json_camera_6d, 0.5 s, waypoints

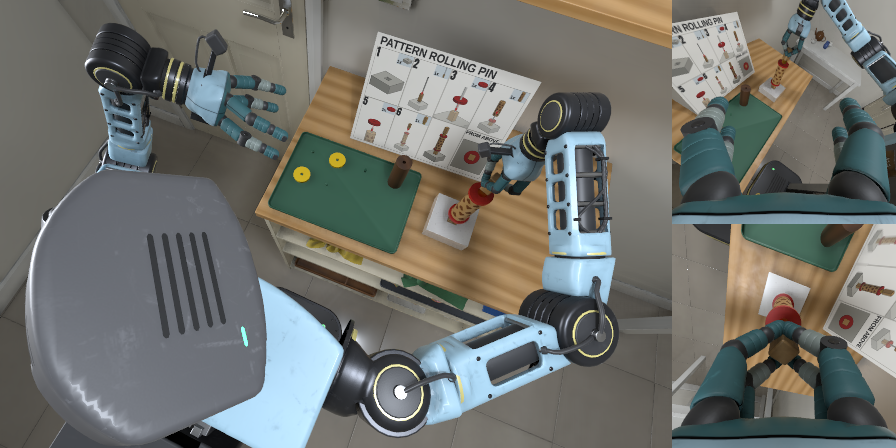R 335 -90 696, -6 31 95, 6 -95 32, 0, tips 20 -4 130, 19 4 130, -19 6 130, -19 -5 130. L -101 -173 546, 87 22 43, 12 77 -63, 112, tips 19 66 131, 19 -66 131, -19 -66 131, -19 66 131. Base. Camera 894, 4 -32 -95
{"right": {"position": [0.335, -0.090, 0.696], "rotation": [-0.996, -0.077, -0.037, 0.061, -0.946, 0.317], "gripper": 0.000, "thumb": [0.020, -0.004, 0.130], "index": [0.019, 0.004, 0.130], "middle": [-0.019, 0.006, 0.130], "ring": [-0.019, -0.005, 0.130]}, "left": {"position": [-0.101, -0.173, 0.546], "rotation": [0.474, -0.603, -0.642, 0.118, 0.766, -0.632], "gripper": 0.112, "thumb": [0.019, 0.066, 0.131], "index": [0.019, -0.066, 0.131], "middle": [-0.019, -0.066, 0.131], "ring": [-0.019, 0.066, 0.131]}, "base": [0.000, 0.000, 0.000]}

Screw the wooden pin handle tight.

{"right": {"position": [0.335, -0.090, 0.695], "rotation": [-0.328, -0.903, 0.279, 0.943, -0.293, 0.159], "gripper": 0.000, "thumb": [0.019, 0.017, 0.116], "index": [0.019, -0.029, 0.105], "middle": [-0.019, -0.028, 0.104], "ring": [-0.019, 0.026, 0.107]}, "left": {"position": [-0.101, -0.173, 0.546], "rotation": [0.473, -0.602, -0.643, 0.117, 0.766, -0.632], "gripper": 0.112, "thumb": [0.019, 0.066, 0.131], "index": [0.019, -0.066, 0.131], "middle": [-0.019, -0.066, 0.131], "ring": [-0.019, 0.066, 0.131]}, "base": [0.000, 0.000, 0.000]}
